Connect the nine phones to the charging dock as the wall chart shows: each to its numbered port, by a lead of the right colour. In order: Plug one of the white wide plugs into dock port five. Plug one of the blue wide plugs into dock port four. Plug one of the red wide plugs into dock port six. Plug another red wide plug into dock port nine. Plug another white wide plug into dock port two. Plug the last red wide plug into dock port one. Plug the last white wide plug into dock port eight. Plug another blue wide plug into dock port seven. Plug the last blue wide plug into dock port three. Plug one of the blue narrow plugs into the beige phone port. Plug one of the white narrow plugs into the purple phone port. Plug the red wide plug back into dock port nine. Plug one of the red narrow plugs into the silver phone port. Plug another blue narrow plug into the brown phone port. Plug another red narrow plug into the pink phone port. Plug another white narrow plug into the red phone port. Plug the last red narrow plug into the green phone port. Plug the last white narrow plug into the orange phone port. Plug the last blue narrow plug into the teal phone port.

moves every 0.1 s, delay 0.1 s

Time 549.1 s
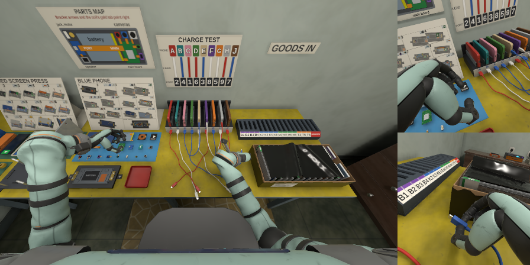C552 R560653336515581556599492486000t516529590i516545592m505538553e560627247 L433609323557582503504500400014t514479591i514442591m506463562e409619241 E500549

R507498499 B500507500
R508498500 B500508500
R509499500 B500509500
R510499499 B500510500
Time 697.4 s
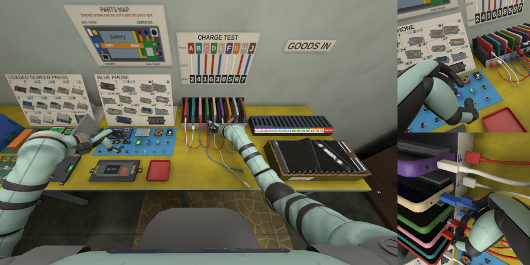C552 R515640378423494563503599513003t515527591i515548592m505538552e570617276 L434609322558582502504500400013t514479591i514442591m505464562e387602234 E500549

R501498507501502496500
R500498507501502497500
R500499505
R500499502
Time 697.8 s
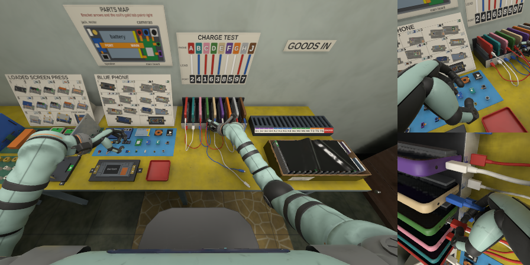C552 R515640381424496565507599514003t515527591i515548592m505538552e569616278 L434609322558582502504500400013t514479591i514442591m505464562e387602234 E500549

R499499500
R499500500
R500501500
R501501500499499500500
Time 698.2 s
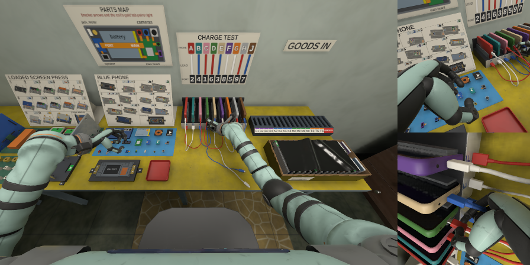C552 R515641381424496565507599514003t515527590i515548592m505538552e568615279 L434609322558582502504500400013t514479591i514442591m505464562e387602234 E500549

R502500500497498500500
R503498500493495500500
R503496500489492500500t501511495i502489494m500499501
R503495500489491499500t502513494i503488493
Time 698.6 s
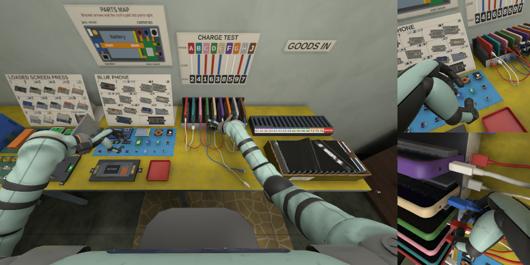C552 R515641381421501561507600507003t514527590i515548592m505538552e569614281 L434609323558582502504500400013t514479591i514442591m505464562e387602234 E500549

R504495501491492500500t502515493i503486491
R502496501496497500500t502516492i502485490
R501497500501502500500t503518490i504483488
Rt504519489i504482487
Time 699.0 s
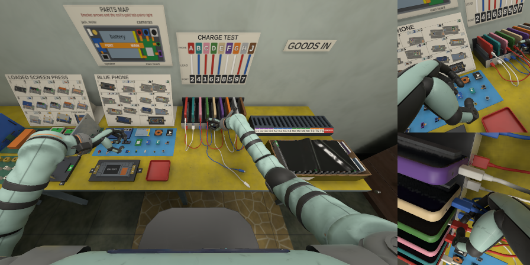C552 R516641381417507555507600498002t513528590i515548592m505537553e571609287 L434609322558582502504500400013t514479591i514442591m505464562e387602234 E500549

R500497500501501500500
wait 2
Rt504522486i505479484
Rt505526482i506476479
R501497502499500501500t505527481
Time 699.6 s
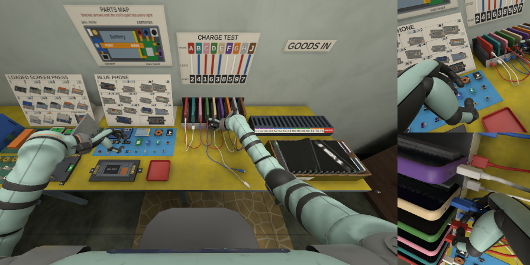C552 R516640381417507556507600499002t513528591i515548593m505537553e571610286 L434609322558582502504500400013t514479591i514442591m505464562e387602234 E500549

R501497503496500501500i506475478
R501497504495500501500
R501497505496500502500
R500498504497500501500
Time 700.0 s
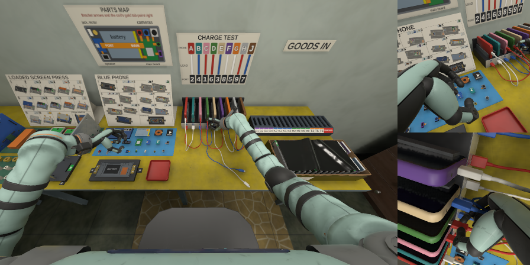C552 R516640382417508556506600493002t512529591i515549593m505537553e570608288 L434609323558582502504500400013t514479591i514442591m505464562e387602235 E500549

hold
Rt507527480i507474477
hold
R501498502
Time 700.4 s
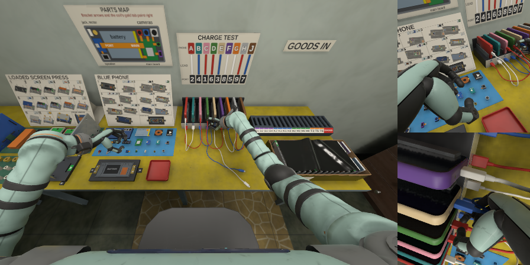C552 R516640383417509556505599491002t512529591i515549593m505537553e570608289 L434609323558582502504500400013t514479591i514442591m505464562e387602234 E500549

R501498503
hold
R501498504
hold
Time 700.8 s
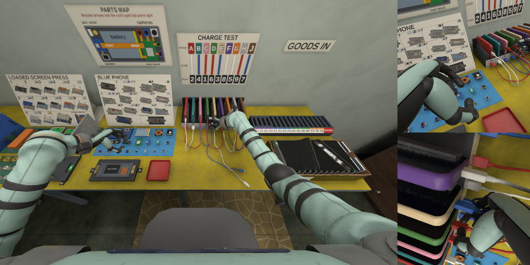C552 R516640383417509556505599491002t512529591i515549593m505537553e570608289 L434609323558582502504500400013t514479591i514442591m505464562e387602235 E500549

hold
R500498504
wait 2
R501498505497500500500
R501498506495500500500
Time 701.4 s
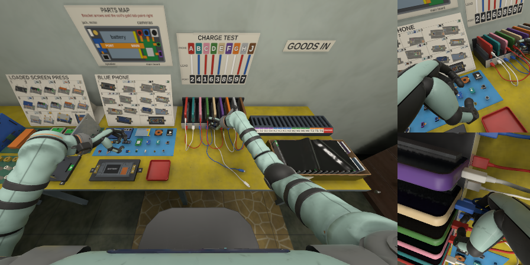C552 R516640383417509556505599491002t512529591i515549593m505538553e570607290 L434609323558582502504500400013t514479591i514442591m505464562e387602235 E500549

R501498505496500500500
hold
R500499503
hold
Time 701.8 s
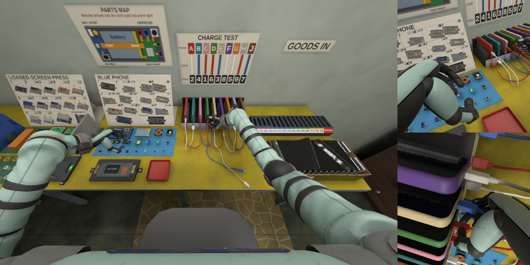C552 R516640384417512555505599486002t511529591i515549593m505538553e570606292 L434609323558582502504500400013t514479591i514442591m505464562e387602235 E500549

hold
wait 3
R501499501t508527480i507474477
R501498499t506521491i504479488m500500502
R501498499500500500500t503497509i499503507m500500505
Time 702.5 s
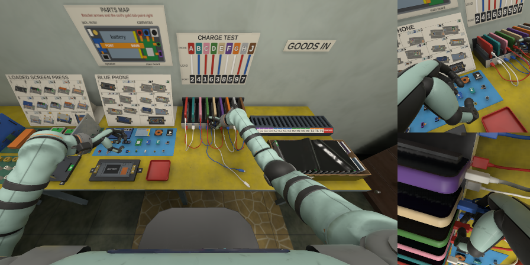C552 R516640384418512555505599486001t511529591i515548594m505537553e570606291 L434609323558582502504500400013t514479591i514442591m505464562e387602234 E500549

R501498499t501476513i497528511m500499509
R503498498t501469511i498531509
R506498495t500470505i499534502m500500506
R509497493t501483500i501523497
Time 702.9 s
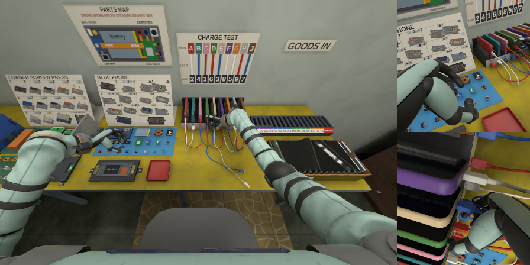C552 R517640383418512555505599486035t512507604i513574605m505536561e570606290 L434609322558582502504500400013t514479591i514442591m505464562e387602234 E500549

R510497493t501492499i500510498m500500501
R510497493t500499499i500498500
R510497493t500501500i500492502
R510497493t500502500m500500499
